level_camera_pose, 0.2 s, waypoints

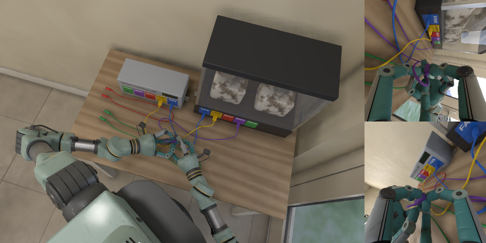R 15 1013 325, -40 8 91, 3 100 -8, 8, tips 0 -15 132, 8 7 131, -8 7 131. L -1 1008 310, 91 33 23, 15 -80 58, 20, tips 0 18 133, 15 -9 133, -16 -9 133. Base. Camera 1101, 3 93 37, 100 -4 0
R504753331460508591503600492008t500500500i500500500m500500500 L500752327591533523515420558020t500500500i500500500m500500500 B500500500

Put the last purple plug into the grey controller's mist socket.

R504753331460508591503600492000t500509495i493493494m506494494 L500752327591534523515420558010t500495500i496502500m504502500
